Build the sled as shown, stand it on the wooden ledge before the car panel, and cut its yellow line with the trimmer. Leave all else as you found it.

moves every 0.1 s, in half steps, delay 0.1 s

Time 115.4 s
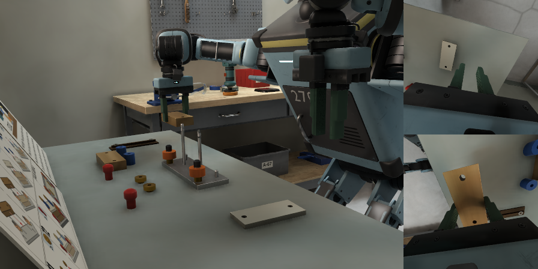C512 R479550530500600501410500456055e486493606 L546534389500600500544500410027e620494373

R539474403
R541474405
R541474405e487476402
R541474405e495472400
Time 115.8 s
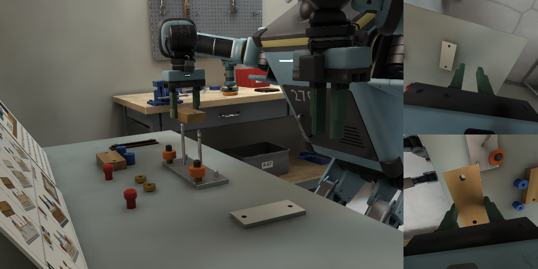C512 R488544508499600500410499456055e480488585 L546534389500600500544500410027e620494373

R541474405e503472398
R539476405e509478398
R537486413e511490412
R532498427e512496426
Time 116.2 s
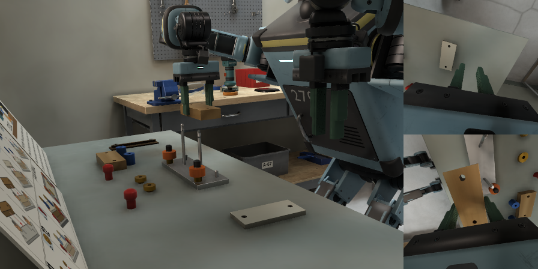C512 R496538487499600501410499456055e480482562 L546534389500600500544500410027e620494373

R519504457
hold
hold
hold
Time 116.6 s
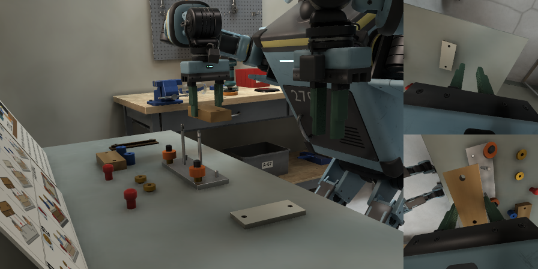C512 R501538477499600500410499456055e482482551 L546534389500600500544500410027e620494373

hold
hold
R470500485500500498500
R443502472
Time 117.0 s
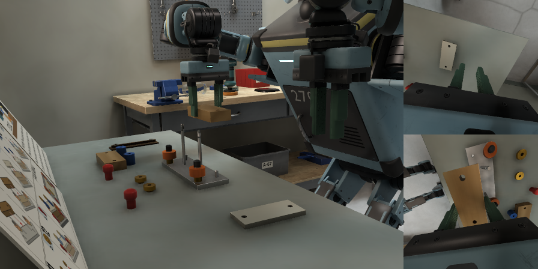C512 R501538477499600500410499456055e482482552 L546534389500600500544500410027e620494373

R445510472502500498500
R461514479
R480512489
R496510498
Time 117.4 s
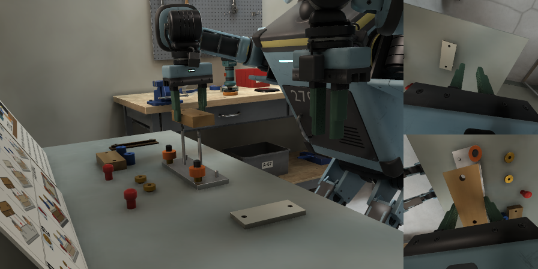C512 R490540471501600501410501456055e482486548 L546534389500600500544500410027e620494373

R500510500
R500512500e500500500
R500524500e498508500
R500536500e496516502
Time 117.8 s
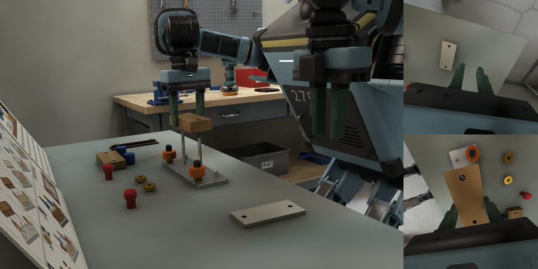C512 R489543471500600501410501456055e481487548 L546534389500600500544500410027e620494373

R500542500e496520498
R500544500e496522498
R500544500e496522498
R500542500e498518496
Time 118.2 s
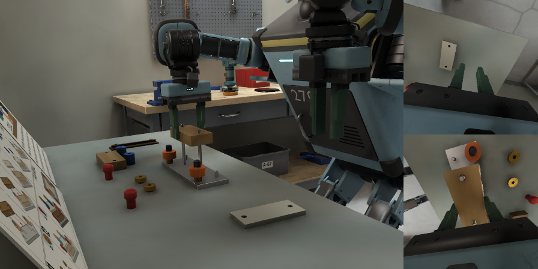C512 R489552471500600501410500455055e481491547 L546534389500600500544500410027e620494373

R500542498
R500544500
R500544500
R500540500
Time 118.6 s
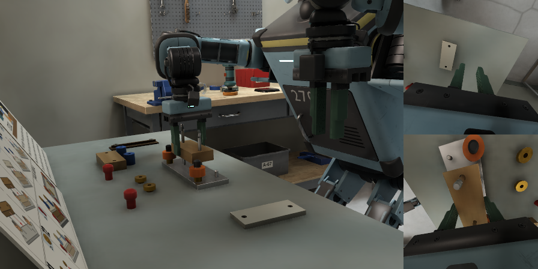C512 R489562471500600501410501455055e480496547 L546534389500600500544500410027e620494373

R500530500
R500518500
R500508500
hold
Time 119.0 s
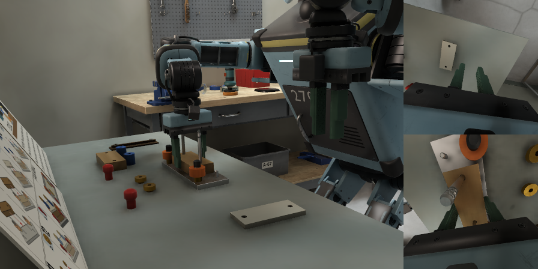C512 R489569471500600501411501455055e480500546 L546534389500600500544500410027e620494373

hold
R500500500500500500510
hold
hold
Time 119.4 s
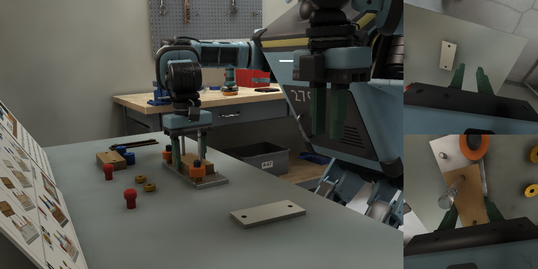C512 R489569471500600501411501455062e480500546 L546534389500600500544500410027e620494373

hold
R500494500
R500462500
R500430500e502462508
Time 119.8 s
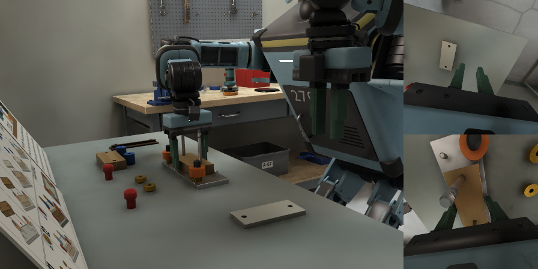C512 R489568471500600501411501455065e480500546 L546534389500600500544500410027e620494373

R500416500e504452506
R500416500500500500507e506456504
R500416500e508454504
R498416502
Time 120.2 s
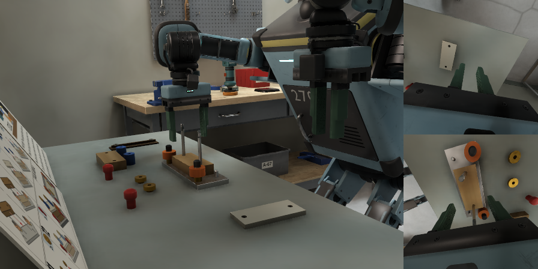C512 R489549471500600500410500456072e481491547 L546534389500600500544500410027e620494373

R482420509
R459432519
R437474532
R421518541e487516540
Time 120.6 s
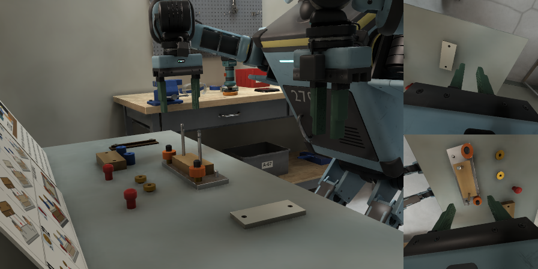C512 R483533474500600500410500456072e482483550 L546534389500600500544500410027e620494373

R413540543e487522540
R413540543e489522536
R417542543
R415542541
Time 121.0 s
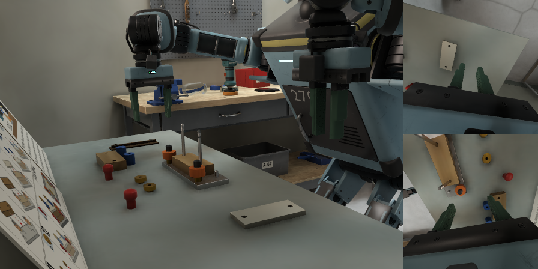C512 R464541484500600501410501456072e479487559 L546534389500600500544500410027e620494373

R415542541
R415542543500502500500
R415540543e498520512
R417542541
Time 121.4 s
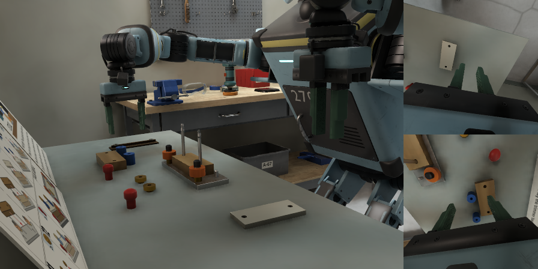C512 R445551493501600501410501456072e477494563 L546534389500600500544500410027e620494373

R429548534498500502500
R445554528
R469534515
R490510504
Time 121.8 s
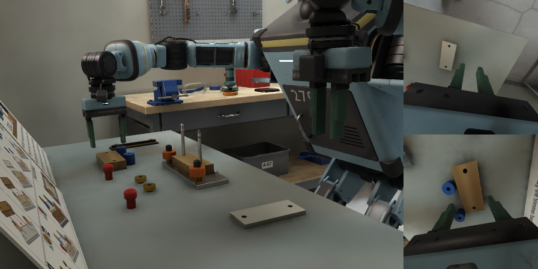C512 R431561501501600500410501456072e477500563 L546534389500600500544500410027e620494373

hold
hold
hold
hold
R502522502
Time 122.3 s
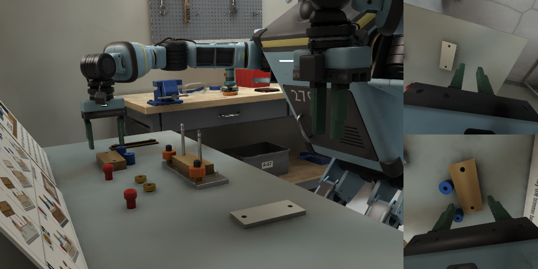C512 R431561501500600500410500456072e477501563 L546534389500600500544500410027e620494373

R502540504
R500544504
R500536500
R500528500
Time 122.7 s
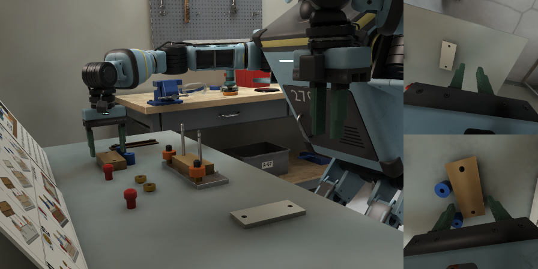C512 R431568501500600500410500456072e477504563 L546534389500600500544500410027e620494373

R500516500
R500508500
hold
hold
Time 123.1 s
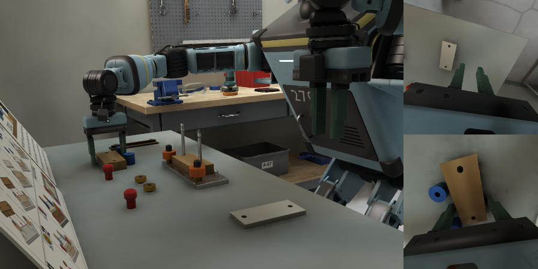C512 R431572501500600500410500456072e477507563 L546534389500600500544500410027e620494373

R500500500502500500460
R500500500502500500460
R500500500500500500460
R500500500500500500460
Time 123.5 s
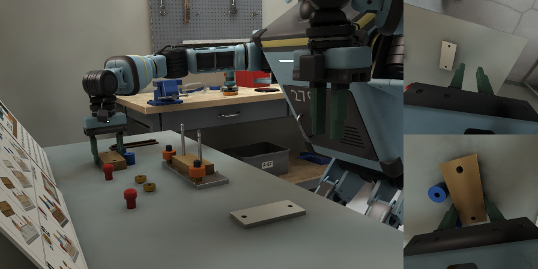C512 R431572501500600501410500456056e477507562 L546534389500600500544500410027e620494373

R500496500500500500490
R500476500500500500490e500478500
R502450498498500500490e500468506
R512422490e500460504
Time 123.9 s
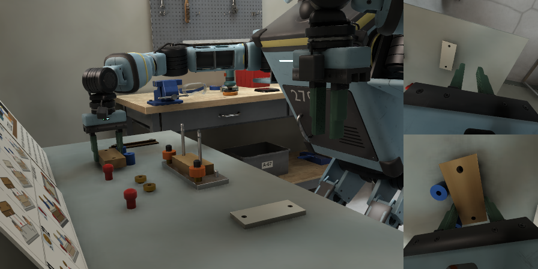C512 R431569501500600501410500456055e477505563 L546534389500600500544500410027e620494373

R527412481
R549420466
R568444452
R578456445
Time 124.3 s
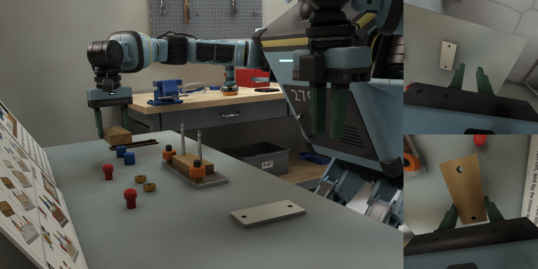C512 R439552496500600500410500456055e477496563 L546534389500600500544500410027e620494373

R582462441e507474472 Le500500500
R582464443e509470470
R582466443500498500500
R582466443
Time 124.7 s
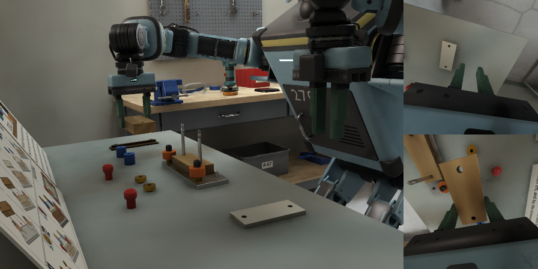C512 R457543483499600500410500456055e479490558 L546534389500600500544500410027e620494373

R580468443
R574478446
R564492454e513490458
R539500473e509492474
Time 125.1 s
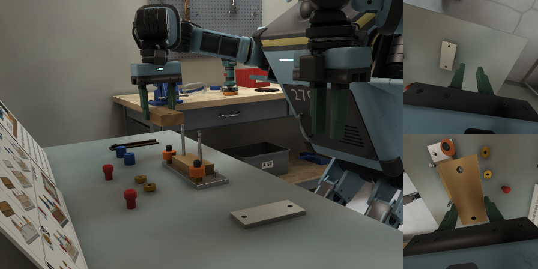C512 R474538470499600500410500456055e481487548 L546534389500600500544500410027e620493373

Re502498494
hold
hold
hold
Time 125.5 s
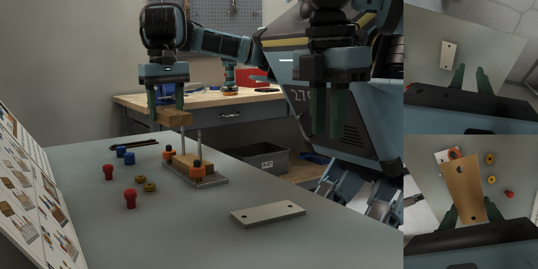C512 R477538468500600500410500456055e482486545 L546534390500600500544500410027e620494373

hold
R528502515
R555506528
R553510528e495492526
R537514519500502498500
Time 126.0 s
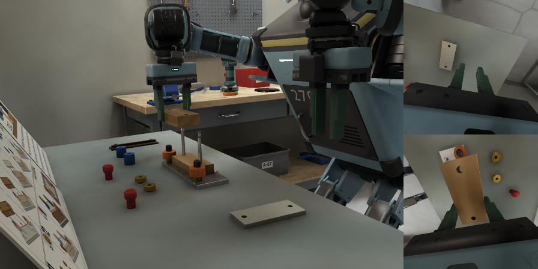C512 R483539471499600500410499456055e481486549 L546534389500600500544500410027e620494373

R518514511
R504510502
R500510500
R500512500
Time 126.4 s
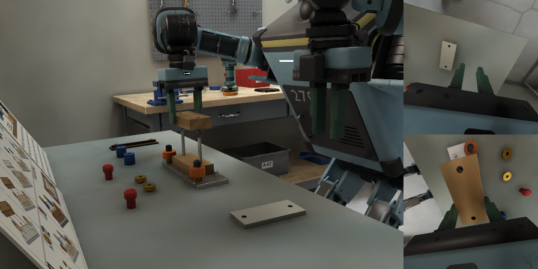C512 R488542474500600500410500456055e481486551 L546534389500600500544500410027e620494373

R500522500
R500532500
R500540500
R500542500
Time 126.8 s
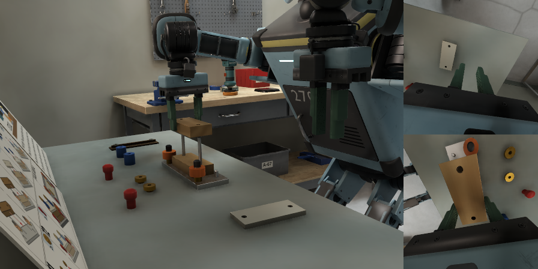C512 R488547474500600500410500456055e480489551 L546534389500600500544500410027e620494373

R500548500
R500564500
R498576500e496532496
R498576502e496532496
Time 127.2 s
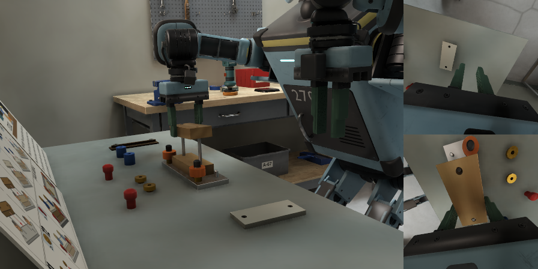C512 R488552474500600499410499456055e480492551 L547533390500600500544500410027e620494373

R498532500e498514502
R498516500e500504498
Re500502500
hold
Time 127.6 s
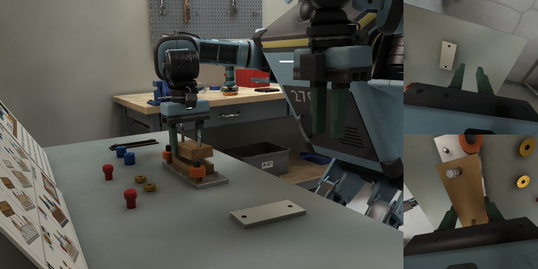C512 R488562474500600500410500456056e479496550 L546533389500600500544500410027e620494373

hold
hold
R498512500502500502500
R498516502506500504500
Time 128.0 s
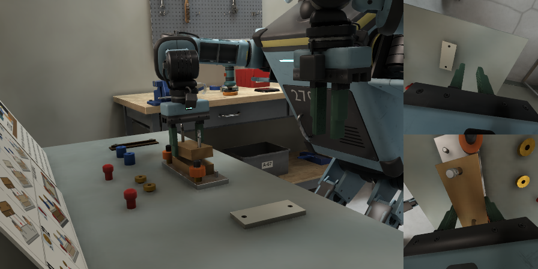C512 R488562474500600500410500456056e479496550 L546534389500600500544500410027e620494373

R498514500508500504500
R500506500506500504500
R498506500504500504500
hold
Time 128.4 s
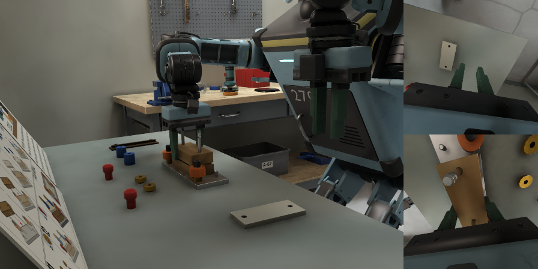C512 R488564474497600505410499456056e480496547 L546534390500600500544500410027e620494373

hold
R500508500500500502510 L471528521500502500500
R500502500 L443554542500506500500
R500476500 L432564548500506500500
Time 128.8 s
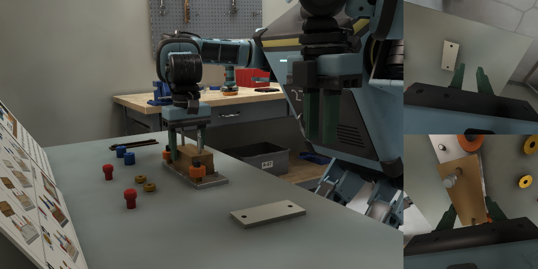C512 R488565474497600506410500456066e480496546 L542538393500600500542500409027e618494373

R498440500 L436562546500506500540
R500426500 L447568542500506500540
R502426500e506460506 L457574535500504502540
R500428500e508458502 L471576521
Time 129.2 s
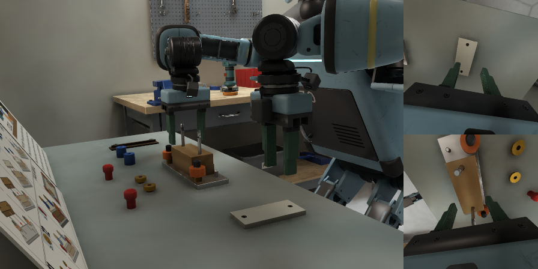C512 R488552474496600505410499456066e480492547 L529553403501600500538499408054e602496374

R498430504e508460506 L486568510500502502500
R491448532 L496540502
R482466563498500498500 L500512500
R473480583 L500500502
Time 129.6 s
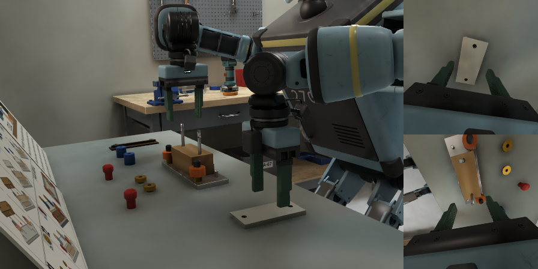C512 R486539478496600505410499456066e481484551 L526564404500600500537500407072e597501375

R471492591
R471496591e495504594
R471496591498500498500e503498594
R471494591
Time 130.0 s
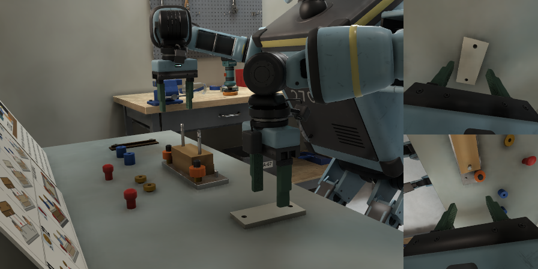C512 R480537498497600504410499456066e479484571 L526564405500600500537500407072e597501375

R473494591
R473496591500500498500
R471496591498500498500
R471494591
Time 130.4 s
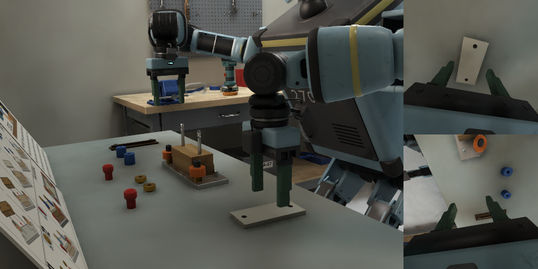C512 R474536519499600502410500456066e482486592 L526564405500600500537500407072e597501375

R471494591e531510579
R471494589500500498500e535510577
R473494591498500498500e538516571
R473496591
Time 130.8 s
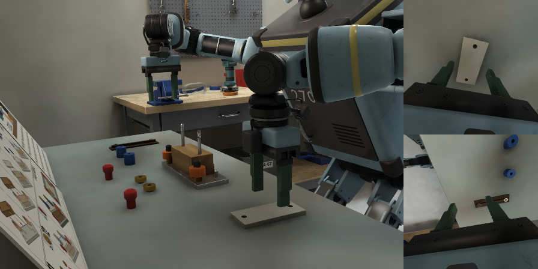C512 R468534539500600501410500456066e489489610 L526564405500600500537500407072e597501375

R473496583
R484496552
R495500516
hold
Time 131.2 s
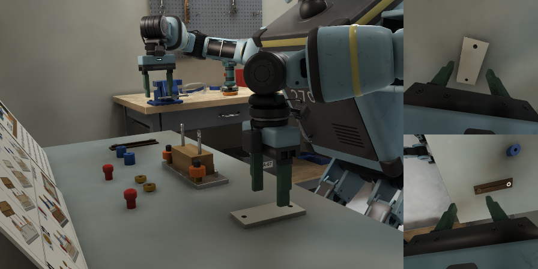C512 R464534554500600500410500456066e496493622 L526564405500600500537500407072e597501375

R500500498
L498504500
L496522500
L494542500
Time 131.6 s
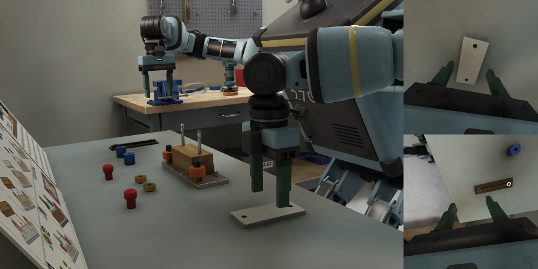C512 R464534553500600501410500456066e496493622 L526565405500600500537500407072e597501375

L496540498
L498526498
L500510500
hold
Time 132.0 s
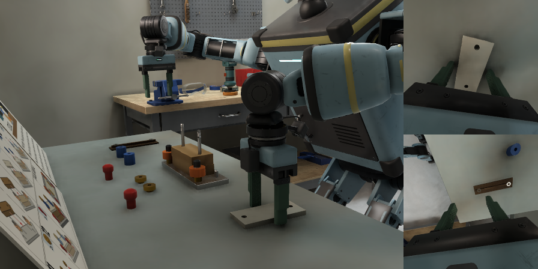C512 R464534553500600501410500456066e496493622 L525572405500600500537500407072e595505375

L500500500
L500500500500500500460
L500500500502500500460
L500500500502500500460
L500500500500500500460
